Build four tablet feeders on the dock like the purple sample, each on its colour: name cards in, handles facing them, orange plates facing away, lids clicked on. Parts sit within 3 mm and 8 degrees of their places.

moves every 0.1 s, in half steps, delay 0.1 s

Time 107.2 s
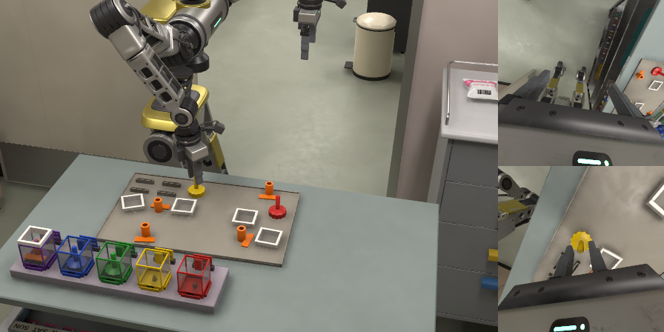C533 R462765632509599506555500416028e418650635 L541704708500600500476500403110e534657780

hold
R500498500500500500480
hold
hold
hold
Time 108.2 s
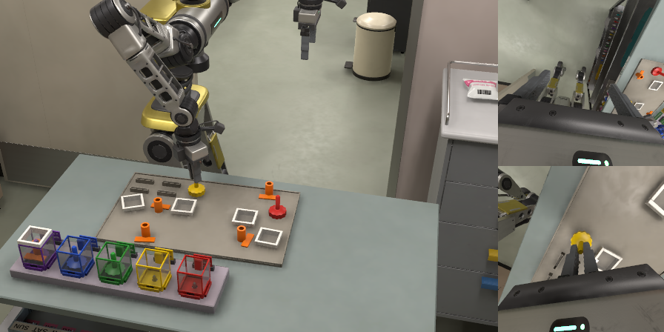C533 R462762631509599506554500416011e416649637 L541704708500600500476500403110e534657780

R495428464500522500500
R490416439500540500500
R486412417500554500500e445506542
R484422401500566500500e443536517
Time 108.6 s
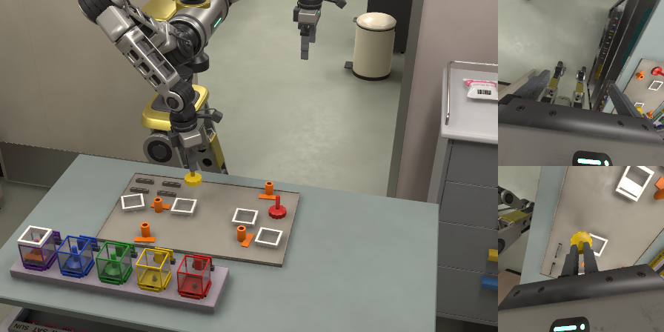C533 R460745619510599503530500404011e406646648 L541704708500600500476500403110e534657780

R479440392500572500500e461540494
R476464388500574500500e498522478
R479484390500574500500
R479496390500574500500
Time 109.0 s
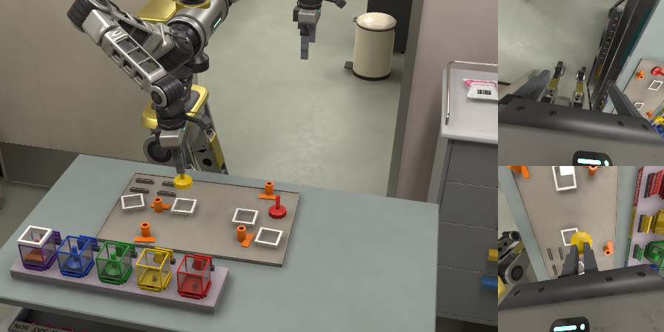C533 R456736599511599499483501401011e402651646 L541704708500600500476500403110e534657780

R478500388498574501500
R476502388499574502500
R476502388499574502500
R476502388498574501500
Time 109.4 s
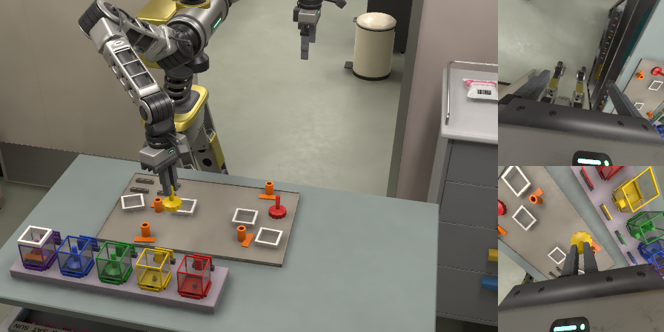C533 R452736576508599494434501425011e410654637 L541704708500600500476500403110e534657780

R479500390498572501500
R479500390498572501500
R480502396498568501500
R481502414499558502500
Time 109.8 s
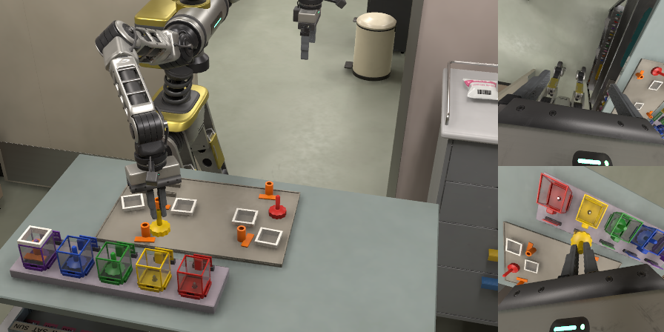C533 R447735552504599491405501469011e422662626 L541704708500600500476500403110e534657780

R484502434499544502500
R489504459498528501500
R492506479498514501500
R497508490
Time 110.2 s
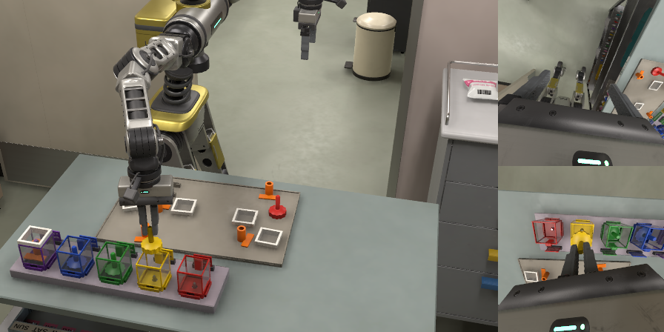C533 R444736541501599490400501497011e432675617 L541704708500600500476500403110e534657780

R499512498
hold
hold
hold
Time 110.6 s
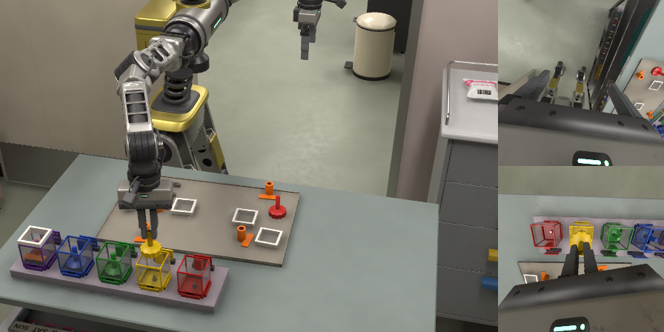C533 R444738540500599489400500498011e432677617 L541704708500600500476500403110e534657780

hold
R501508498
R501518498
R500532500
R501542502
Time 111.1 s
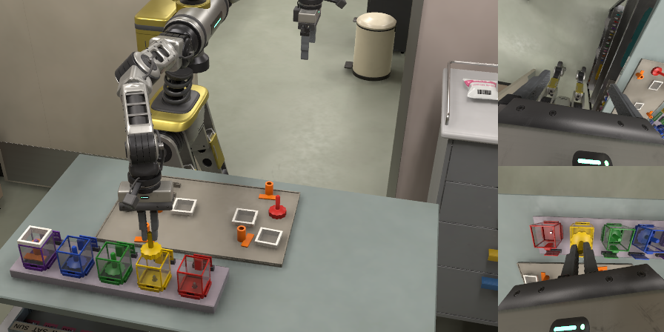C533 R444739540501599489400500498011e433678617 L541704708500600500476500403110e534657780

R500550500
R500554500
R500552500
R498544501
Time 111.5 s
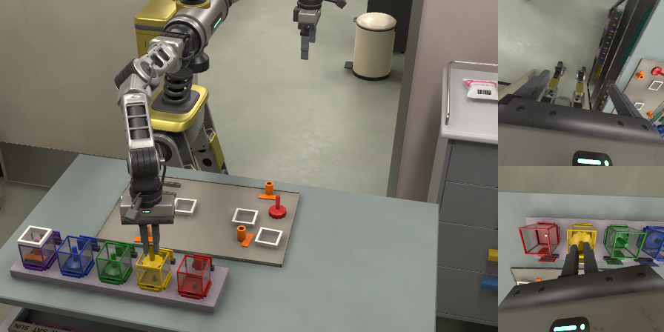C533 R444749540501599489400500498011e432682616 L541704708500600500476500403110e534657780

R500532500
R500524500
hold
hold
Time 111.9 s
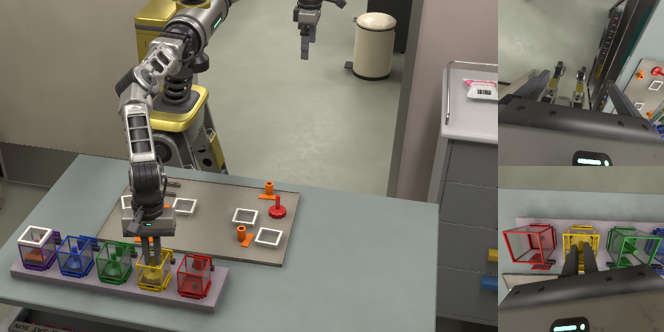C533 R444757540500599489400500498011e432687615 L541704708500600500476500403110e534657780

hold
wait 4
R500504500
R500508500
R500510500
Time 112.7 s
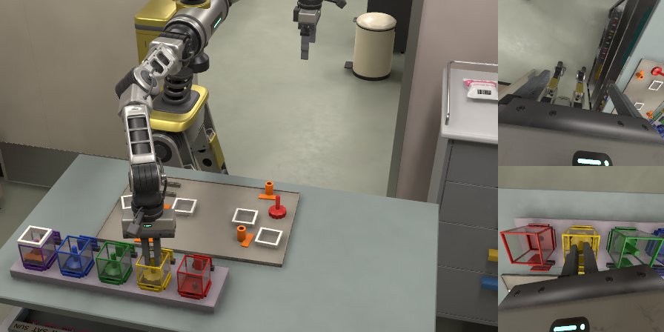C533 R444758540501599489400500498011e432687615 L541704708500600500476500403110e534657780

R499508498
hold
hold
hold
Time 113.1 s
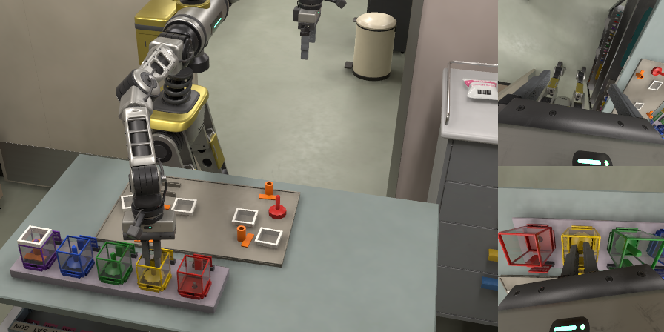C533 R444759540501599489400500498011e432688615 L541704708500600500476500403110e534657780

R500502500500500500509
hold
hold
hold
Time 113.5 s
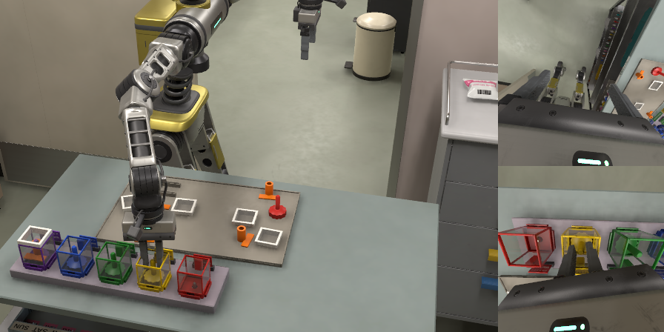C533 R444759540501599489400500498020e432688615 L541704708500600500476500403110e534657780

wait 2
R499486498
R500470500
R500456500
R502452501
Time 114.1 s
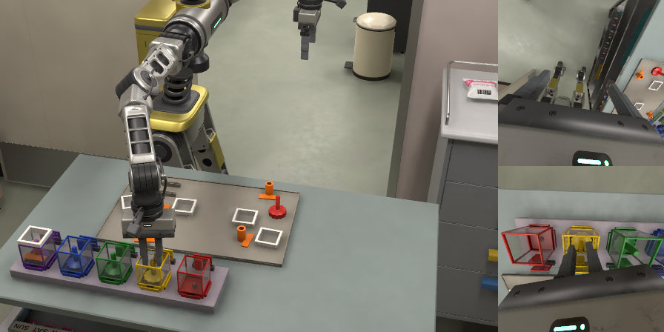C533 R444756540500599489400500498020e432686615 L541704708500600500476500403110e534657780

R515462510500498500500
R530480525498498501503
R547492543498498499500
R562496560496498499500
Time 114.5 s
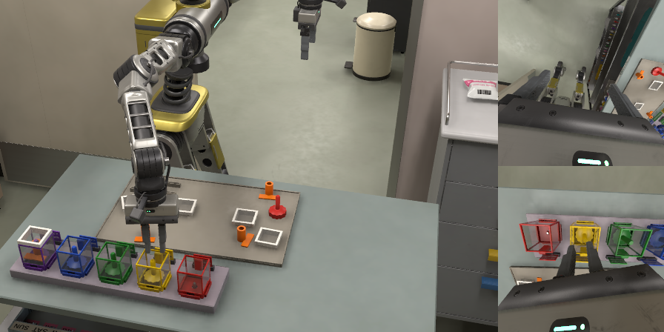C533 R447749542500599489400500497023e431678617 L541704708500600500476500403110e534657780

R578500574496496499500
R591500585496496501503e522428527
R597500592496494501500
R598500594496494499500
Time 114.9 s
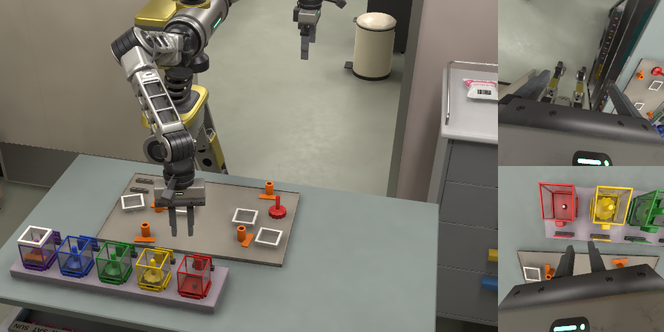C533 R463748557501599485400500495026e432662622 L541704708500600500476500403110e534657780

R597502592498494499500
R597502590498496499500
R598500590496496499500
R597500592496496499503e562470525
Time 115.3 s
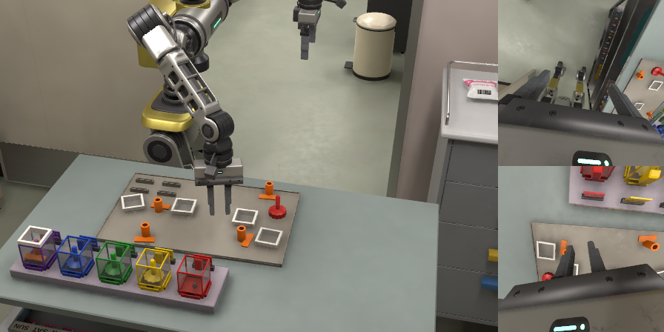C533 R484748577501598482400500491026e442651628 L541704708500600500476500403110e534657780

R597500592496494499500e547488512
R594500589496494499500e531506498
R585504579498496499500e524518487
R571510566498498499500e527524485
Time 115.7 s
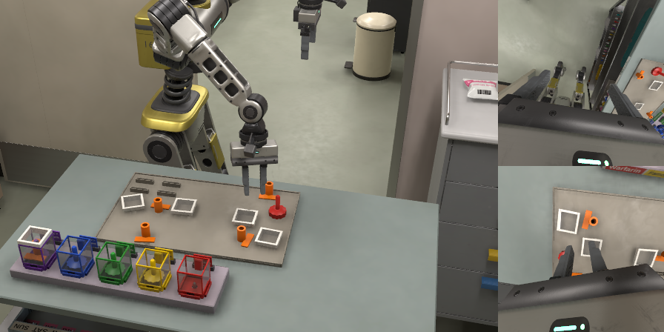C533 R504748596502597478401499487029e453648631 L541704708500600500476500403110e534657780

R554520548498498499500e532522489
R537532531e533522491
R519534516499500498500e520522489
R505526505e505520486
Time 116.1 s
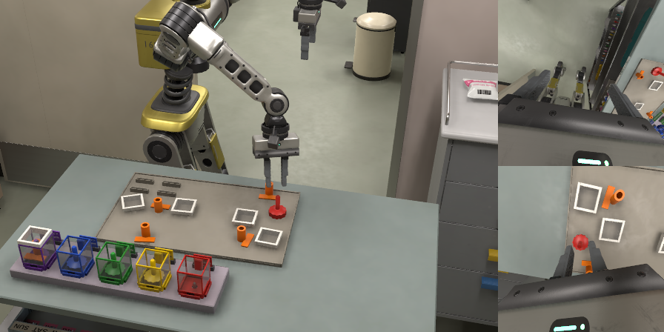C533 R517753608503597476401499485029e461654628 L541704708500600500476500403110e534657780

R498514501
R498506501
hold
hold
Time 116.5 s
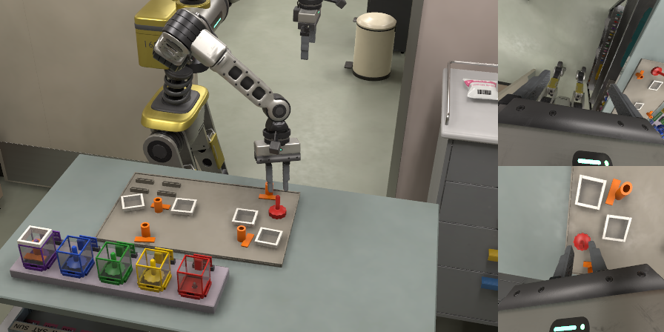C533 R517756608503597476401500485029e461655627 L541704708500600500476500403110e534657780

R500508500
R501516502
R501528502
R500534500
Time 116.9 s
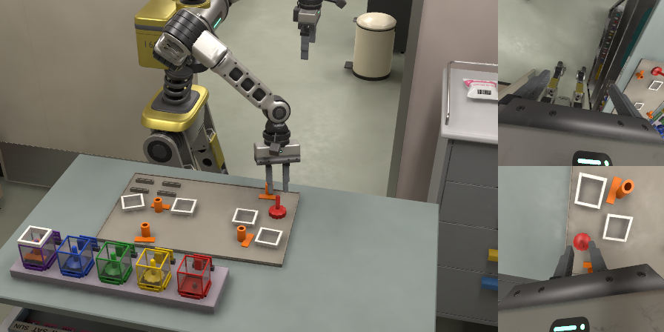C533 R517758608504597476401500485029e462656627 L541704708500600500476500403110e534657780

R500532500
R500522500
R500512500
hold
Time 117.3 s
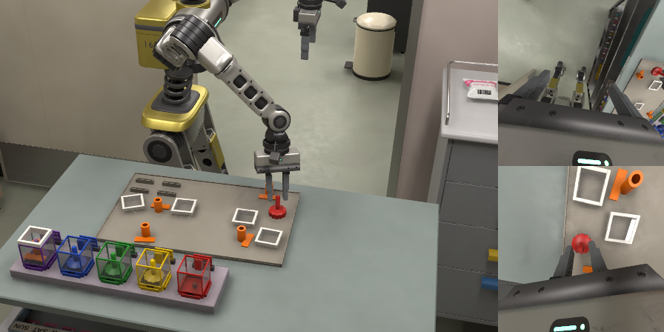C533 R517764608503597476401500485029e466659626 L541704708500600500476500403110e534657780

R500500500
R500500500500500500480
hold
hold
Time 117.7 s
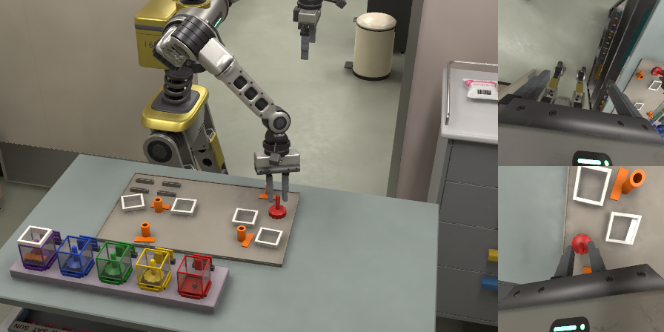C533 R517765608504597476401500485012e466659626 L541704708500600500476500403110e534657780

hold
R500500500500500500497
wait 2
R500486500500500500497
R499468498
R490444486
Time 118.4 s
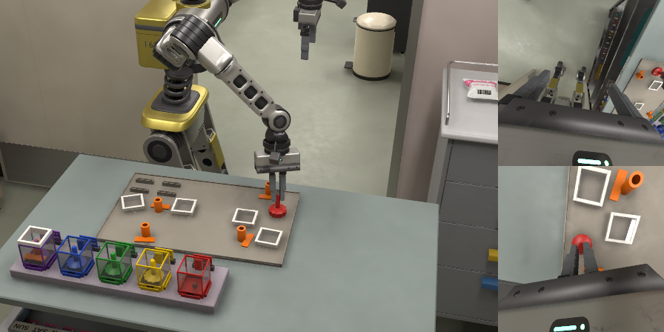C533 R517763608503597476401500485011e465658626 L541704708500600500476500403110e534657780

R480428470500498500500
R466416449500496500500
R454412429500496500500
R441422412500496500500
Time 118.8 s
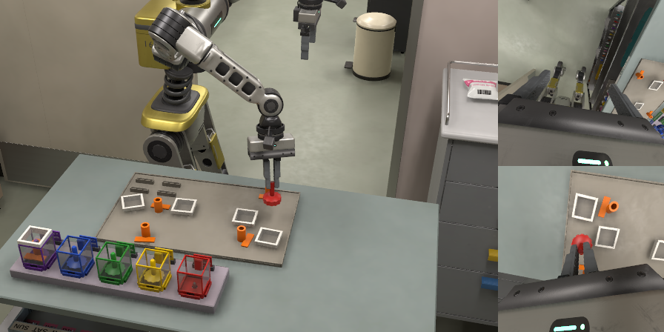C533 R512747600504597476401500484011e453654626 L541704708500600500476500403110e534657780

R431440398501496502500
R430464392501494502500
R429482391498494501500
R427494391498496501500
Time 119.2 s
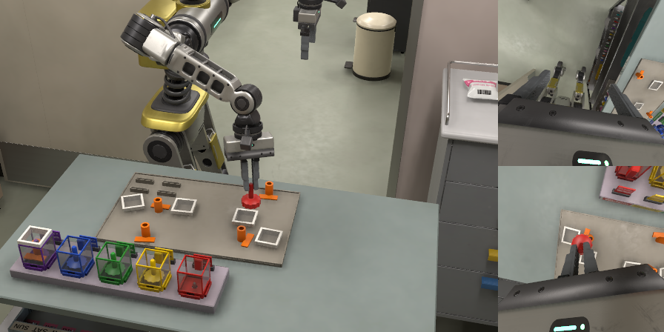C533 R496735576505597477402500479011e435658624 L541704708500600500476500403110e534657780

R427498391498496501500
R427500391499494502500
R429500391499494502500
R433500396498494501500
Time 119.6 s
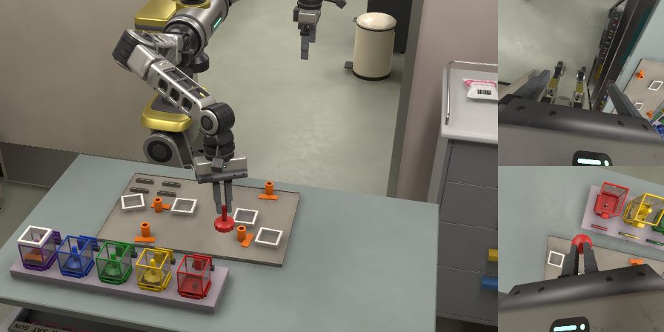C533 R481735553506597477403500476011e432668620 L541704708500600500476500403110e534657780

R439500404
R451500424498496501500
R462500442
R476500463
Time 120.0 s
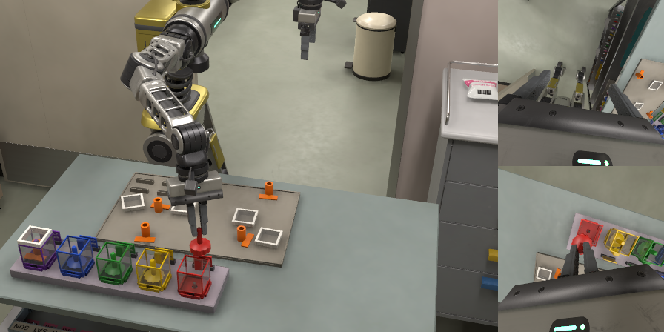C533 R471735538507597477404500473011e436677616 L541704708500600500476500403110e534657780

R487502481
R495506491498500501500
R499510496
R500510500
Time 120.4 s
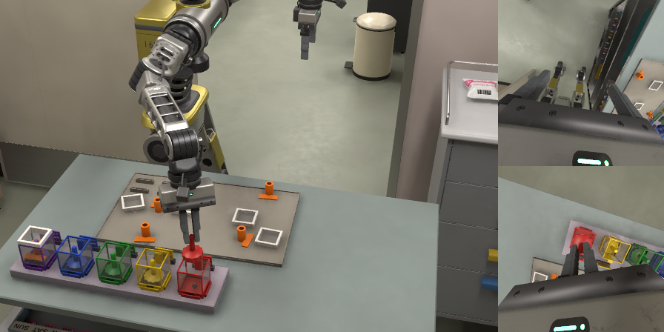C533 R468736534506597476404500473011e441680615 L541704708500600500476500403110e534657780

hold
hold
hold
R500508500
R500516500
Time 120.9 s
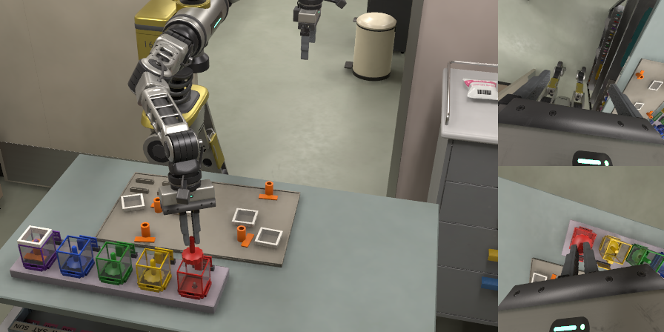C533 R468737534506597476404500473011e440681615 L541704708500600500476500403110e534657780

R500530500
R500540500
R500550500
R499554498
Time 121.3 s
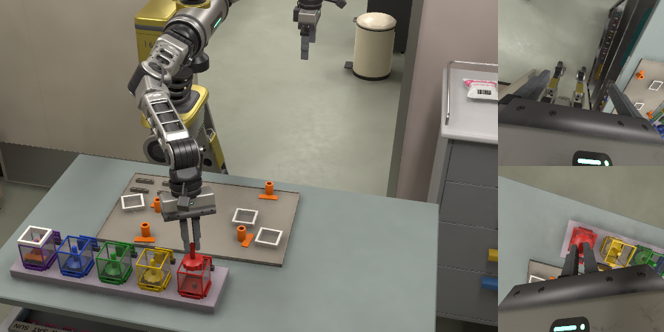C533 R468743534506597476404499473011e440683615 L541704708500600500476500403110e534657780

R499552498
R500544500
R500534500
R500522500
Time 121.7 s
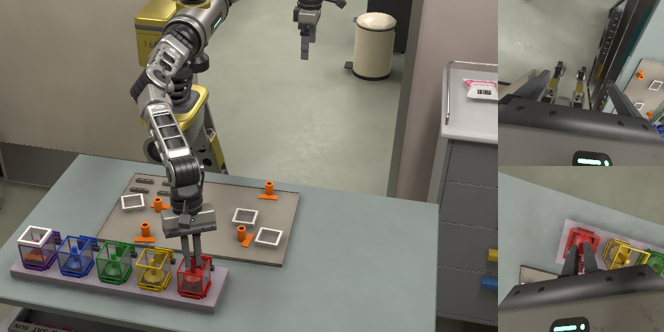C533 R468754534506597476404500473011e441687614 L541704708500600500476500403110e534657780

R500510500
hold
hold
hold
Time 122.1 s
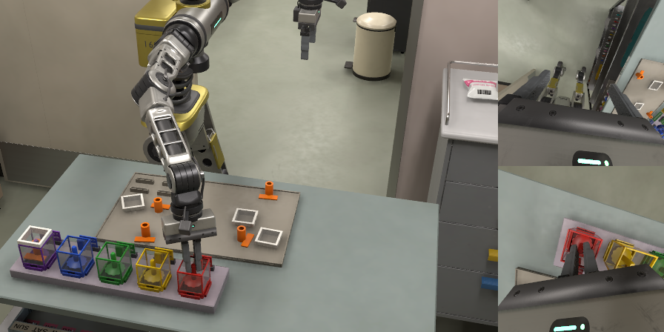C533 R468757534506597476404500473011e442688614 L541704708500600500476500403110e534657780

R500504500
R500510500
R500510500
R500506500
hold
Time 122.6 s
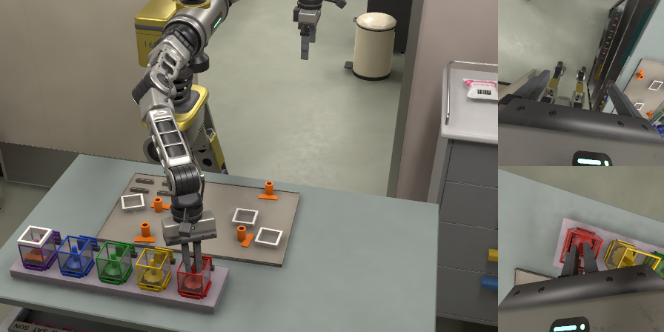C533 R468758534506597476404500473011e442689614 L541704708500600500476500403110e534657780

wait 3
R500502500
hold
hold
R500504500500500500509
hold
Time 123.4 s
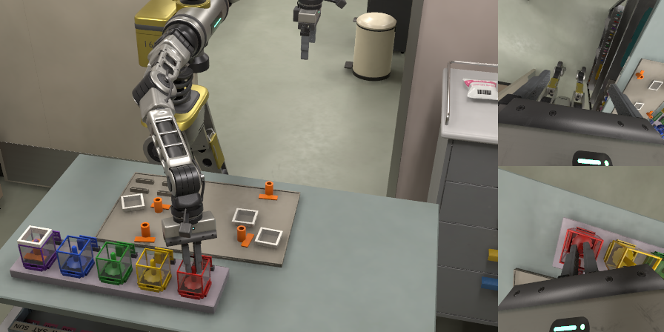C533 R468759534506597476404500473012e442689614 L541704708500600500476500403110e534657780

hold
hold
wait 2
R500486500
R500470500
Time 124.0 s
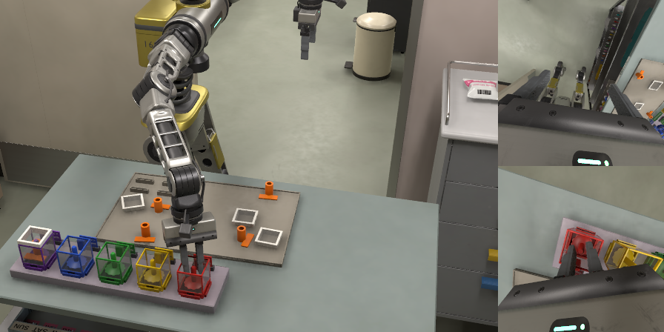C533 R468759534506597476404500473020e442689614 L541704708500600500476500403110e534657780

R500456500
R501454502500498500500
R510464514501492502500
R517480526502484501504
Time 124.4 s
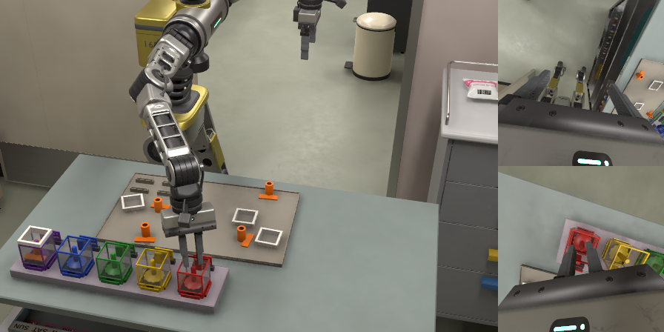C533 R468751534507597476404500472020e440686614 L541704708500600500476500403110e534657780

R525492541504476501500e475474507
R530498552504470501500
R535498563505466503505
R545500585507454504500
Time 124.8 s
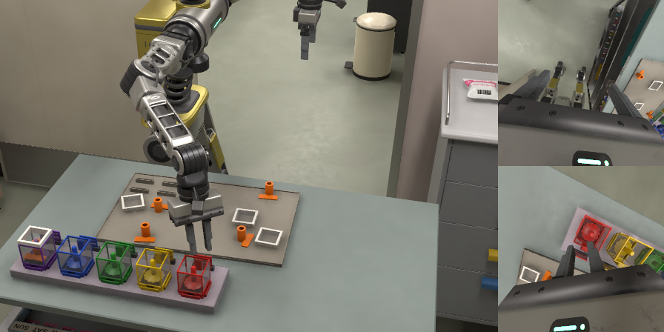C533 R473748542509597479410499457024e434681616 L541704708500600500476500403110e534657780

R555500603507444504505
R559502613507438504500
R557508611508438506504
R551522598508446506500
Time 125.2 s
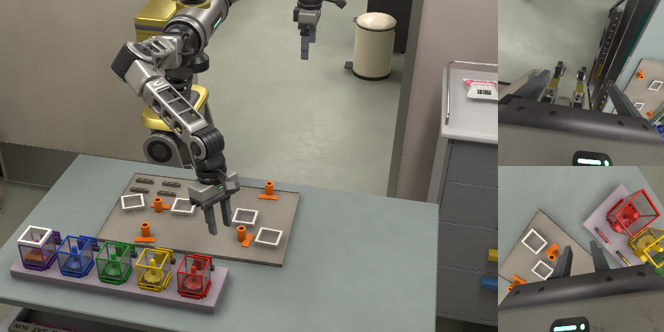C533 R484748563512599488432499426034e430671619 L541704708500600500476500403110e534657780

R545536583505454505500
R533550562503466505500
R521554540503478503500
R511544518502490501500
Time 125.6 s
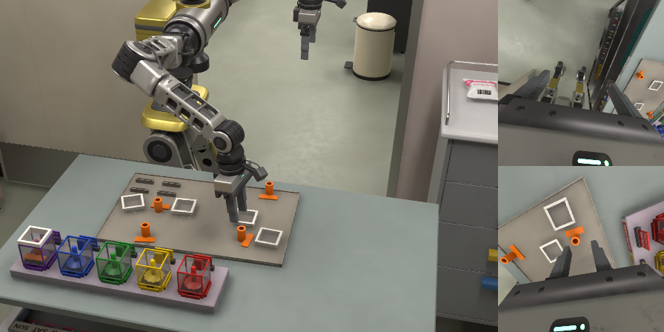C533 R493755580510599495461499408038e431672618 L541704708500600500476500403110e534657780

R503530505
hold
R500504500
hold
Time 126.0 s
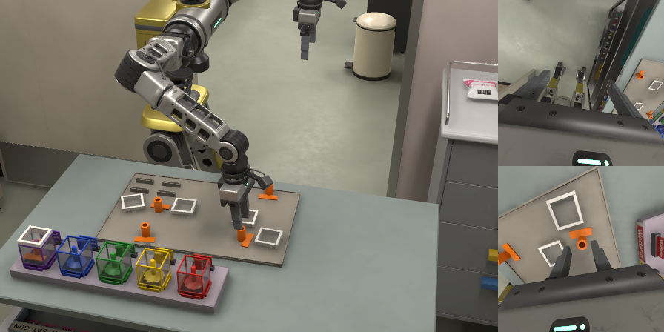C533 R494762583509599497465500406038e432676617 L541704708500600500476500403110e534657780

hold
R499506498
R498514499
R498524499
R499530498
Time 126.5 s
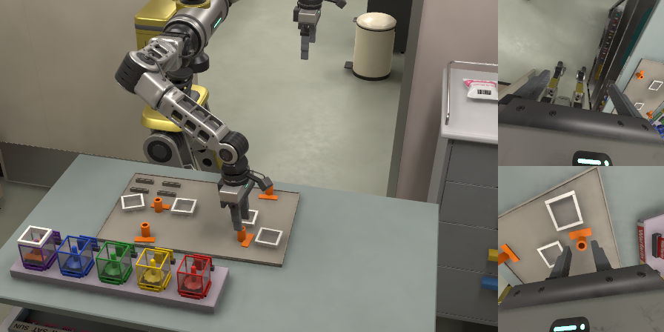C533 R494764583510599497465500406038e433678616 L541704708500600500476500403110e534657780

R500528500
R500520500
R500510500
hold
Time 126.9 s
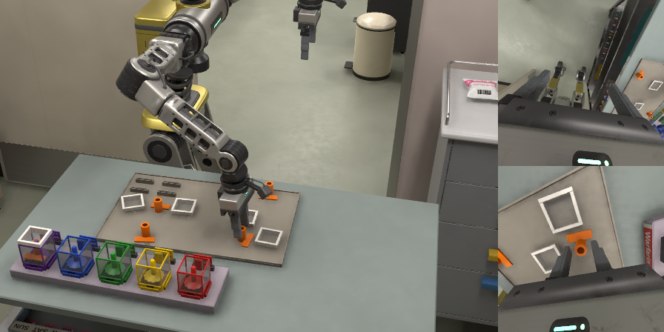C533 R494769583510599497465500406038e433681616 L541704708500600500476500403110e534657780

hold
R500500500500500500479
hold
hold
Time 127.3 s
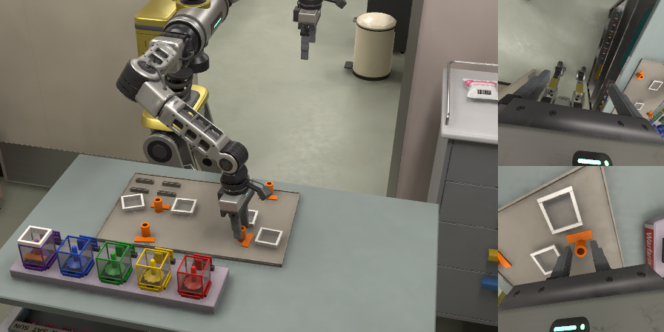C533 R494770583510599497465500406021e433682616 L541704708500600500476500403110e534657780

hold
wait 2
R500484500500500500504
R498468499
R484444496498506501500
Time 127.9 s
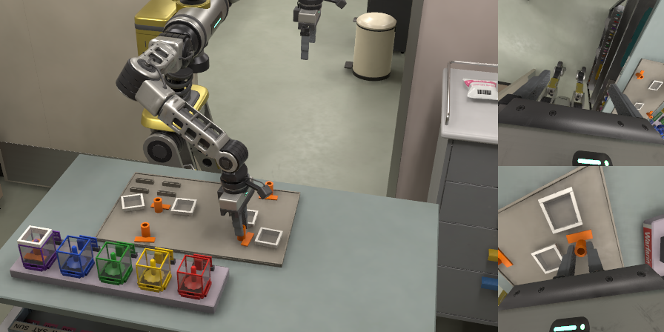C533 R494768582510599496465500406021e433681616 L541704708500600500476500403110e534657780

R468428490498514501500
R445414480498526501500
R422412473498536501500
R400422467499544502500
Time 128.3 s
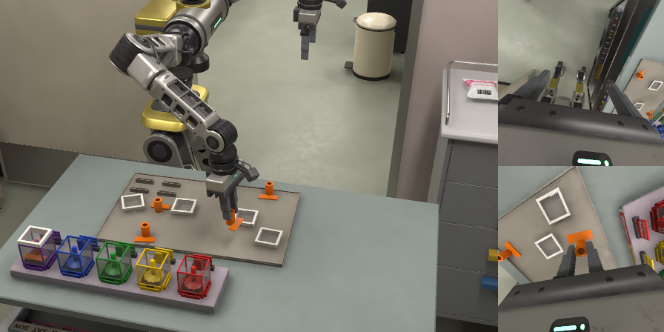C533 R485752579509599494453498412021e430668621 L541704708500600500476500403110e534657780

R387440464499548502500
R381464459497552505500
R380482460497554505500
R380494460497554505500
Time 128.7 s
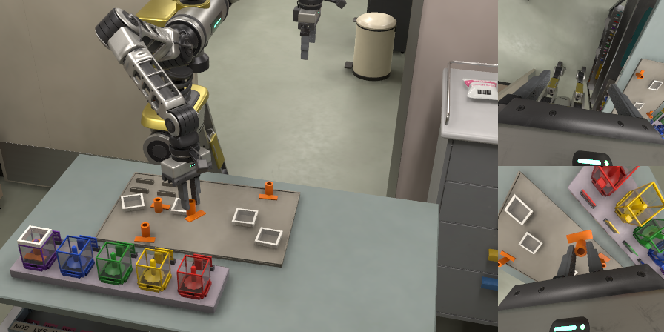C533 R461741571504599490424496435021e422656629 L541704708500600500476500403110e534657780

R380498460497552505500
R380500462497552505500
R380500462498552507500
R380500462500552506500
